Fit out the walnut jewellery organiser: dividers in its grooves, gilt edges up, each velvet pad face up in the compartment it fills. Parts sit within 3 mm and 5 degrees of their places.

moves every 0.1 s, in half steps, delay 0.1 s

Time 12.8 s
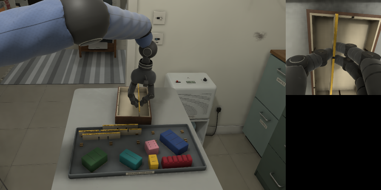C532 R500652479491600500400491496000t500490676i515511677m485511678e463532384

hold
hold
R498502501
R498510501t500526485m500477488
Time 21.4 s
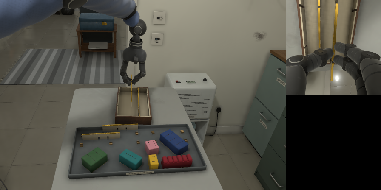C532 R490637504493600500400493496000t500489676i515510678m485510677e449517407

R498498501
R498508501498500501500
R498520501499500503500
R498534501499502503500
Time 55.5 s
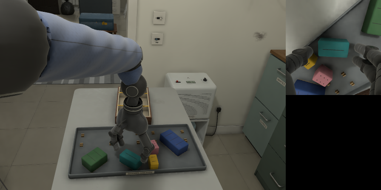C532 R494651399500600500418500558087t500444677i515554678m485554678e455519307

R496520501t500504500i500496500m500496500e509530495
R496510501t500505500i500495500m500495500
R498504501t500505500
R498500501t500505500i500495500m500495500
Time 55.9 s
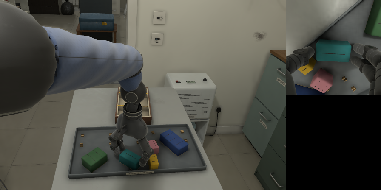C532 R494655399500600500418500558080t500448677i515551678m485551678e457524307

Rt500505500i500495500m500495500
Rt500505500i500495500m500495500
Rt500501500i500499500m500500499
Rt500505499i500497499m500497499
Rt500509499i500493499m500493499
Rt500513498i500490499m500490499
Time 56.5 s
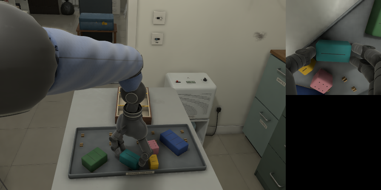C532 R494656399500600500418500558073t500452677i515547678m485547678e457524307

hold
Rt500513498i500490499m500490499
hold
R496494501
R496484501
R498466501
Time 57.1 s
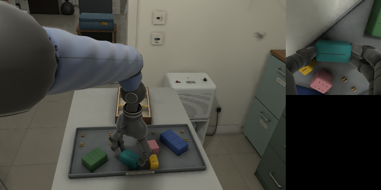C532 R494655399500600500418500558071t500453676i515546678m485546678e457524307

R499440503
R499418509500502500500
R502416533500512500500e492462521
R508432563500524500500e505468553
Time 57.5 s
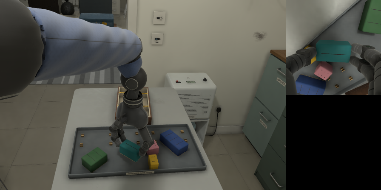C532 R494640402500600500420500561071t500453676i515546678m485546678e454517307

R515460596498536501500e522488585
R518486614498544501500e532508603
R521498622500546500500e532518610
R518496620500546500500e527520609
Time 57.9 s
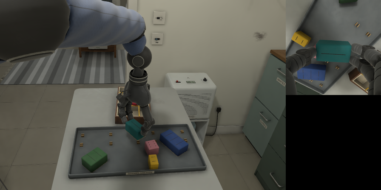C532 R498635421499600499439500579071t500453676i515546678m485546678e458515322

R518496620502546499500e523524610
R518496620502548499500e518524614
R517498623502548499500e506508622
R518498618501544497500e498502623
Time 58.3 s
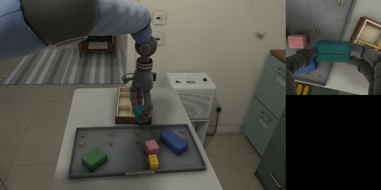C532 R502635447498600500470500595071t500453676i515546678m485546678e462518347

R516508606501538497500e499518608
R513520586502530499500
R509526554502516499500
R504524526501506497500
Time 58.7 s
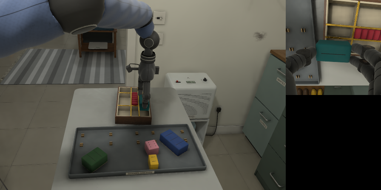C532 R506638468498600500496500600071t500453676i515546678m485546678e462521370

R501512508
hold
hold
hold
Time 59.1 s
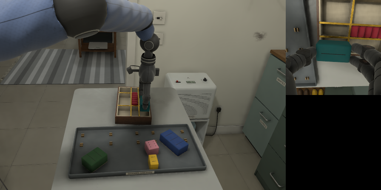C532 R506641470499600500497500600071t500453676i515546678m485546678e462524373

R497506503
R497516505499498498500
R497522505
R499526503
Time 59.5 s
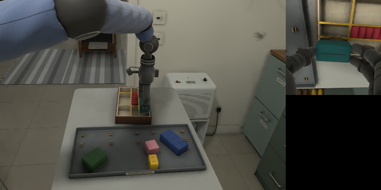C532 R506644471500600500496500600071t500453676i515546678m485546678e463525374

R498528501
R498530501
R496526501
R496520501t500510499i500492499m500492499
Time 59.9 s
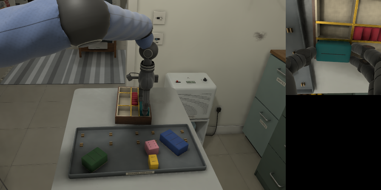C532 R506651471500600500496500600071t500453676i515546678m485546678e464530375

R498508501t500503500i500497500m500497500
R498500501t500499500i500501500m500501500
R498498501498500501500t500498500i500502500m500502500
Rt500497500i500504500m500504500
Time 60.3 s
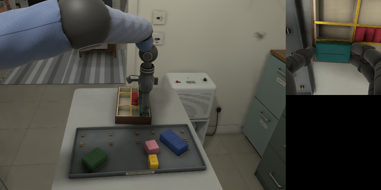C532 R506652470499600500496500600074t500451677i515547678m485548678e464531375

Rt500496500i500505500m500505500
Ri500505500m500503500
hold
Ri500504500
R496498501
